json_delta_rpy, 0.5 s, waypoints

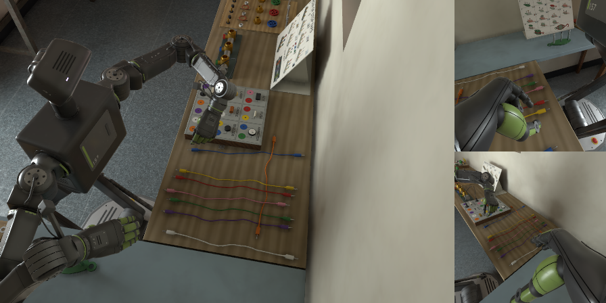R 323 -279 378, -31 38 -87, 77 64 1, 96, tips 15 -12 123, 21 106 124, 4 106 125, -13 107 122, -28 104 102. L 330 219 159, -47 -10 -88, -21 98 1, 14, tips 15 -27 124, 15 -67 125, 7 -43 74, -10 -40 66, -22 -40 59. Base. Camera 713 -546 1247, -18 56 -81, 94 34 2

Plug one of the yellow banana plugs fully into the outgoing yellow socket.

{"right": {"position": {"x": 0.1, "y": -0.2, "z": 0.0}, "rotation": {"roll": 0.1, "pitch": 0.0, "yaw": 0.0}, "thumb": {"thumb_x": 0.0, "thumb_y": 0.1, "thumb_z": 0.0}}, "left": {"position": {"x": -7.7, "y": -52.2, "z": -118.1}, "rotation": {"roll": -3.7, "pitch": 15.6, "yaw": -3.0}, "thumb": {"thumb_x": -0.5, "thumb_y": 0.1, "thumb_z": -0.2}, "index": {"index_x": -0.2, "index_y": 0.4, "index_z": 0.0}, "middle": {"middle_x": -0.1, "middle_y": -0.3, "middle_z": 0.0}, "little": {"little_x": 0.2, "little_y": 0.0, "little_z": 0.1}}, "base": {"forward": 0.0, "left": 0.1, "turn_left": 0.0}}
